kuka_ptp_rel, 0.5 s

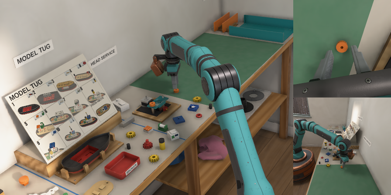R joints 11 32 67 0 81 -61, 951 -176 47, 0 0 -100, -77 64 0, 37. Camera -713 709 1051, 80 -35 -49, -46 -88 -12

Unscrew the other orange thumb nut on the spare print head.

PTP_REL {A1 -3.42, A2 -5.41, A3 5.28, A4 0.09, A5 0.09, A6 24.27}
